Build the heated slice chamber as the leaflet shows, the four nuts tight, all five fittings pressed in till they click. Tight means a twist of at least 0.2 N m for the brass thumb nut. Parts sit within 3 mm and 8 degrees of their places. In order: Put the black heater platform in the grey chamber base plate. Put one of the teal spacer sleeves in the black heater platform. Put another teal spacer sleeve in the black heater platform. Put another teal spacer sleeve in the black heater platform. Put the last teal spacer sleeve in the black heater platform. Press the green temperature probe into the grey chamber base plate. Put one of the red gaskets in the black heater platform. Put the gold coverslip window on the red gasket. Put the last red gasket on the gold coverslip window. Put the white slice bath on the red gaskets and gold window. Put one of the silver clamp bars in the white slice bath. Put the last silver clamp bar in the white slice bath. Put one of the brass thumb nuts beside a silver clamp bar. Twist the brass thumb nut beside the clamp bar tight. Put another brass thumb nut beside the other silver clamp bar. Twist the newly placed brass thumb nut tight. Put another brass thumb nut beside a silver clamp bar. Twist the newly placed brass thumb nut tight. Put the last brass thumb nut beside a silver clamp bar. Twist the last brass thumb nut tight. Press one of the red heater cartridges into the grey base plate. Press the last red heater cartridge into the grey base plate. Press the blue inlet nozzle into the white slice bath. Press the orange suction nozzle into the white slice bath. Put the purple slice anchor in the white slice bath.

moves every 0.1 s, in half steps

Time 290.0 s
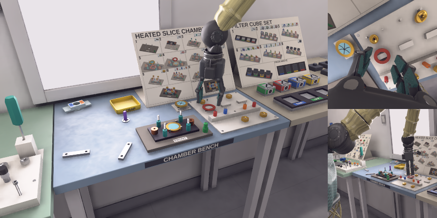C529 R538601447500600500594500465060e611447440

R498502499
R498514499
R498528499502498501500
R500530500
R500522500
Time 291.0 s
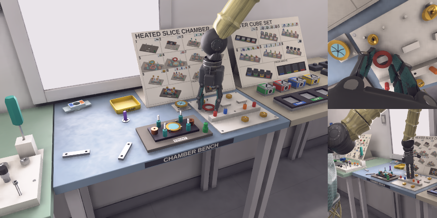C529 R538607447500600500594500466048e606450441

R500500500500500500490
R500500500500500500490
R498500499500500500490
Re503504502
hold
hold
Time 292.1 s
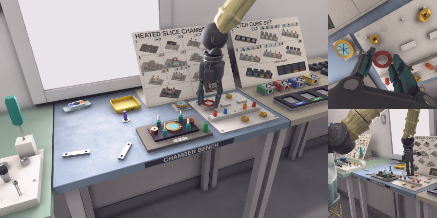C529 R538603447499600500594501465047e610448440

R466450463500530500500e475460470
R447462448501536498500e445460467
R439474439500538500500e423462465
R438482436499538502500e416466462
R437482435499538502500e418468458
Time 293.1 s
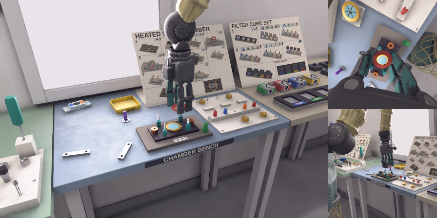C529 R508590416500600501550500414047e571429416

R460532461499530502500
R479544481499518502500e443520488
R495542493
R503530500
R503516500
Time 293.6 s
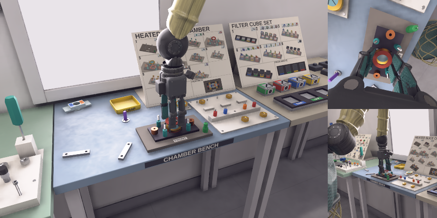C529 R503600411500600500537500407047e556433411

R501506498
R500502500
hold
hold
R501504498
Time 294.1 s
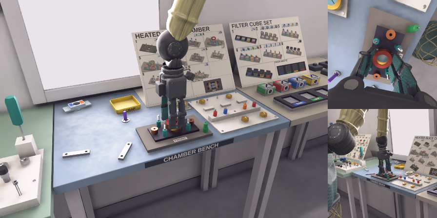C529 R503600411500600500537500407047e555434411

R501510498500502500500
R501512498
R498510499
R500510500
R500508500500500500510
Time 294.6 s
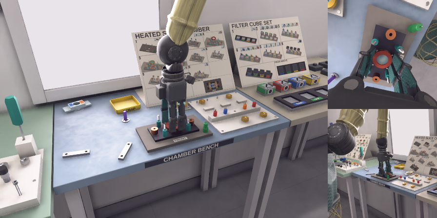C529 R503604411500600500537500407047e552435411

R500504500500500500509
hold
hold
hold
hold
R500476500
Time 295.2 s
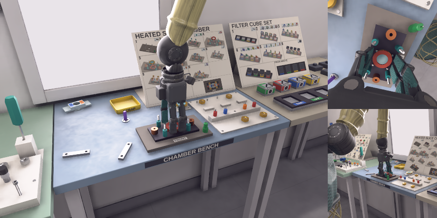C529 R503604411500600500537500407056e552436411

R498450499
R493430502500498500500
R481428508
R447452525500496500500
R417482541500494500496e497534539
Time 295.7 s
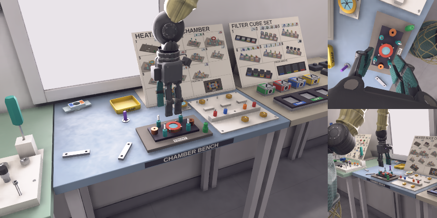C529 R498588413499600500538501408056e564430412

R400502549498492499500e475554544
R401508552498492499500e463554534
R402508547500494500500e456554527
R403506546500494503500
R402510547500492503500
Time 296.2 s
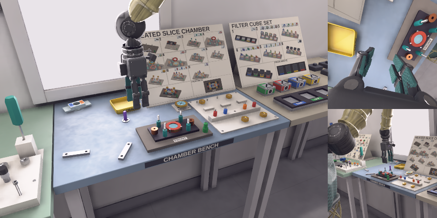C529 R474590425501600499543499410052e554445422

R402510550502494501500
R402510550502494501500
R402508547502492501500
R402508547502492501500e447568509
R402508547500494503500
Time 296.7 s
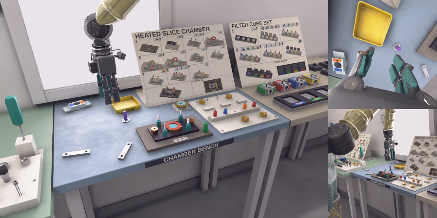C529 R445592439501600499550499413052e540462425

R403510549500494503500
R402510547503492502500
R399510548503492502500
R403510546503494502500
R414516542500494503500
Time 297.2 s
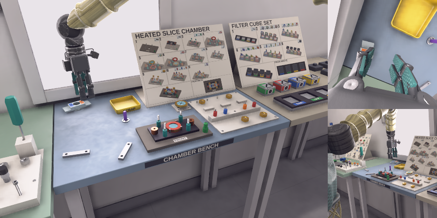C529 R419595453501600499555499417052e522484422

R427520534502494501500
R453528521503496502500
R474532510503496502500
R490526503
R496518499
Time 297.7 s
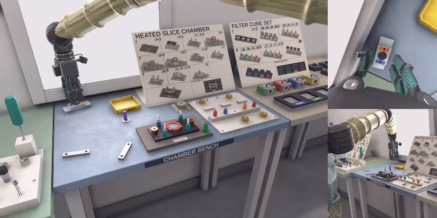C529 R408602458501600499558499419052e513501417

hold
hold
R500500500
hold
R500504500
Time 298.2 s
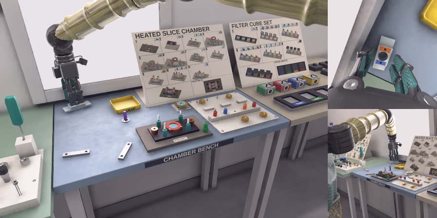C529 R408603458500600500558500419052e512501417

R501516498
R501528498
R498530499
R498522499
R500510500
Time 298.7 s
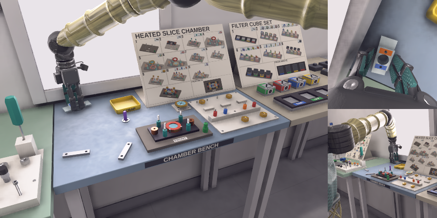C529 R408609458500600500558500419052e511505417

hold
hold
R501500498500500500460
R501498498500500500460
R500498500500500500460
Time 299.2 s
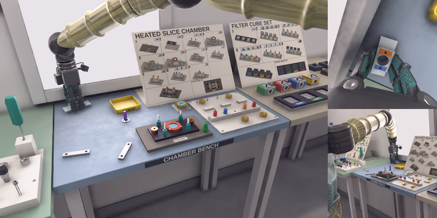C529 R408609458500600500558500419039e512505417

R498498499500500500461
R500500497
hold
hold
hold
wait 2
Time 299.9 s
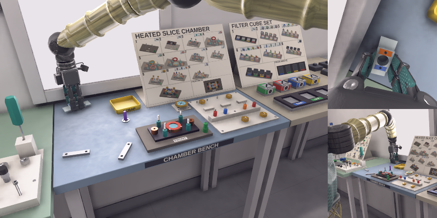C529 R408609458500600500558500419040e511505417

R509480495500502500500e514478511
R520464490
R540460481500504500500
R562470467500506500500
R576476458500506500500
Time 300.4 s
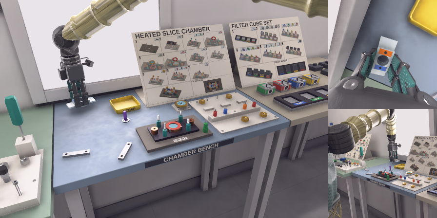C529 R416603454499600501556501417040e519490421

R585480457498506499500
R589482455498506499500
R587484454498506499500e557426512
R589482455500506497500e557432509
R589482455500506497500
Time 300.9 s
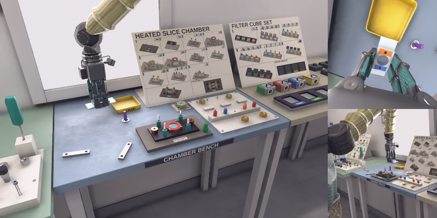C529 R437599443499600501552501414040e535468425

R589482455498506499500
R587484454498506499500
R586484456500506497500
R587484457500506497500
R589484455498508499500e549446490
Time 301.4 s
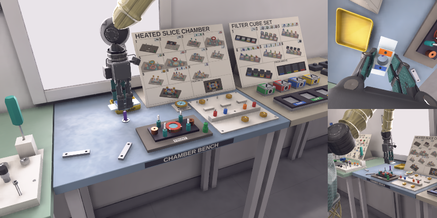C529 R463594430499600501547501412040e548450422

R589482455498508499500e549448490
R586482456500506497500
R586484456500506497500
R587484454498506499500
R586484456498506499500
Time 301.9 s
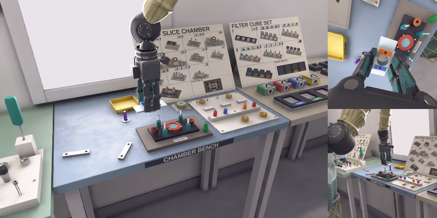C529 R484590419499600500541501409040e560435417

R579490461500506497500
R568500465500504497500e522472479
R545516475500504497500e504490488
R526526487
R510524497500502500500
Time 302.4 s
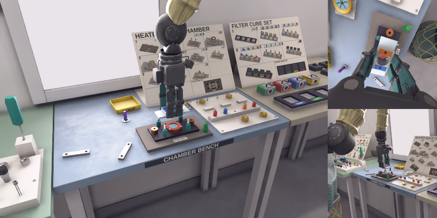C529 R502591410500600500537500407040e563429411

R503516500
R501506498500500500500
hold
hold
hold
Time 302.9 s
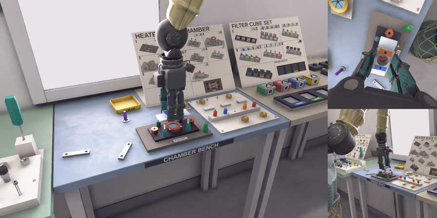C529 R502594410500600500537500407040e561430411

R500514500
R500526500
R498528499
R498520499
R501514498
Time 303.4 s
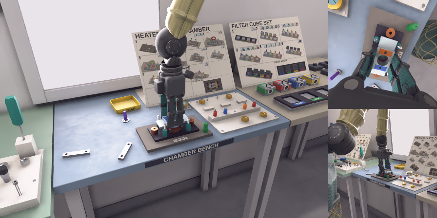C529 R502599410500600500537500407040e556433411

R501510498
R500508500
R500506500500500500512
hold
R500500500
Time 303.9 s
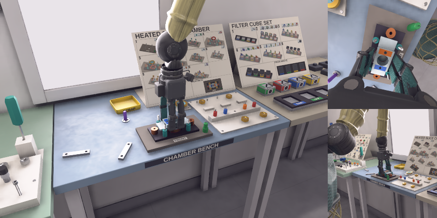C529 R502601410500600500537500407052e554434411

hold
hold
hold
R500476497
R497450498
R487438490500508500500
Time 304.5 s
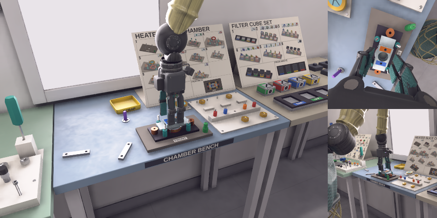C529 R502594410499600500536500407052e559431411

R470444479500516500540
R448474466500524500500
R431504458498530499500
R425522453498532499500e418518461
R425524453500532500500e419520457
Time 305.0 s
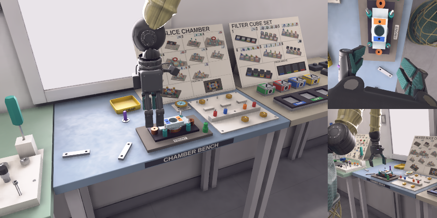C529 R486592400500600500511500401092e549429402

R427524453502532501500e422520454
R427524453500532500500e427524453
R432528457499530502500e431526456
R441534461499526502500e437528461
R461536475499522502500e448528472
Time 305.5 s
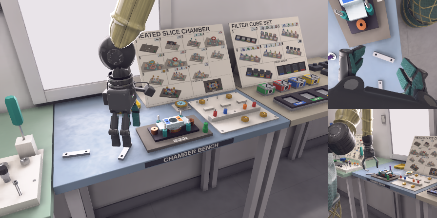C529 R470599390500600500486500401092e530436389

R480536487502518501500e462526483
R492526497e478518493
R501516498e488510499
R503508500499500502500e497504500
hold
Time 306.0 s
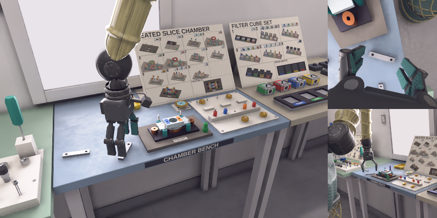C529 R467605388500600500478500402092e524441387

hold
hold
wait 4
R502498501
hold
R500500500
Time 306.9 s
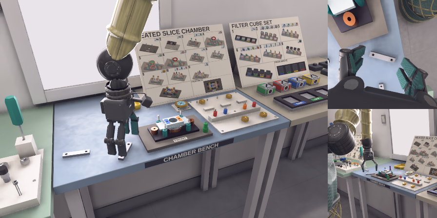C529 R467605388499600500478499402092e524440387

hold
R500510500
R500524500
R500532500501500498500
R500526500
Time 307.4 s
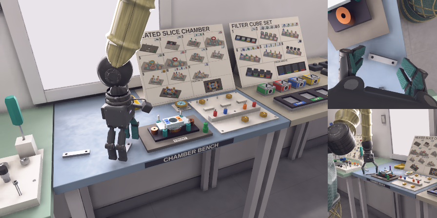C529 R467610388500600500478500402092e521444387

R501516498
hold
hold
R498500499500500500460
R498500499500500500460
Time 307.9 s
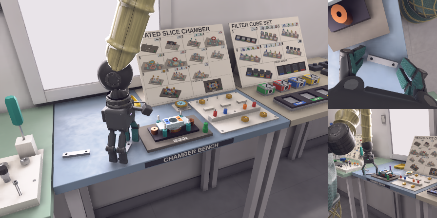C529 R467612388500600500478500402085e520445386

R500500500500500500460
R500498500500500500460
R500500500500500500490
R500500500500500500490
R501500498500500500490
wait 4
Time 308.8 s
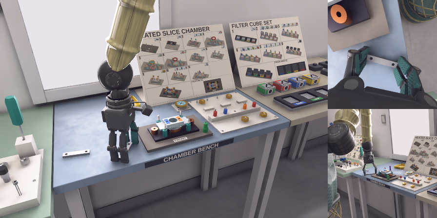C529 R468612388500600500478500402075e520445386

R500478500500498500500
R500454500500494500500
R508434503500488500500
R518428509500480500500
R538432523498476499500
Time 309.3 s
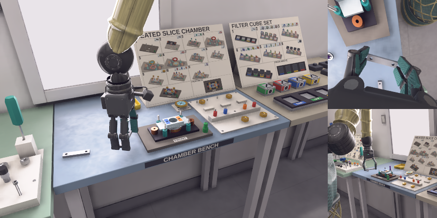C529 R469599389500600500487500401075e529436388

R560444534498476499500
R575464541500476500500
R583480547500476500500e576478549
R585490547501476498500e575486554
R586492550500476497500e574488548
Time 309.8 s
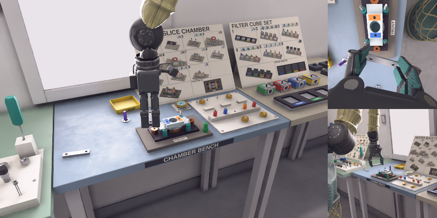C529 R489590400499600500510500400075e550428401

R584490548500476497500e576488542
R584490546501476498500
R578496543500478500500
R567504538500480500500
R545518527501482498500
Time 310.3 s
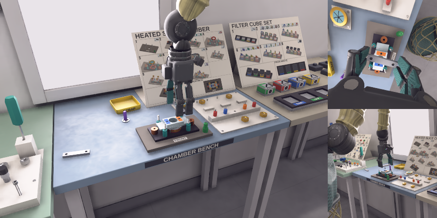C529 R510589412499600499531499405075e570426412

R523526516501486498500
R508524506
R502516501
R500508500
R498502499
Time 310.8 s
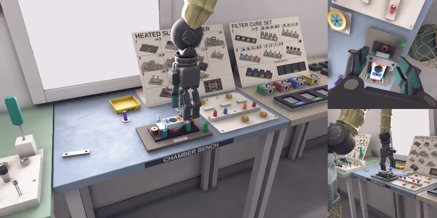C529 R513594415500600500537500407075e568429414

hold
hold
R500502500501498498500
R500504500
R498506499501500498500
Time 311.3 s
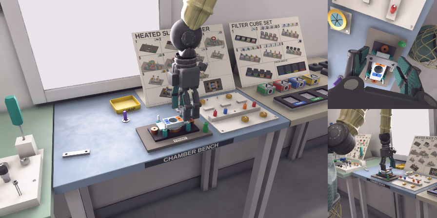C529 R513595415501600500537500407075e567429413

R498510499
R500514500
R501518498
R501518498
R500514500
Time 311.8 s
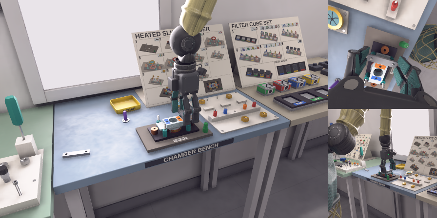C529 R513599415501600500537500407075e562431413

R500512500
R500510500
hold
hold
R501502498
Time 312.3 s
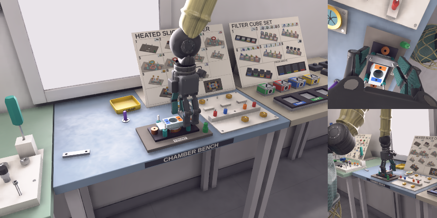C529 R513600415501600500537500407075e561432413

R501500496502500501500
hold
hold
R500502500
R500506500
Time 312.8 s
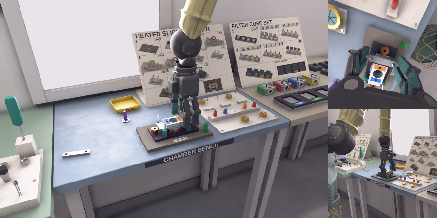C529 R513601414500600501537501407075e559431412

hold
hold
hold
R501500498500500500511
hold
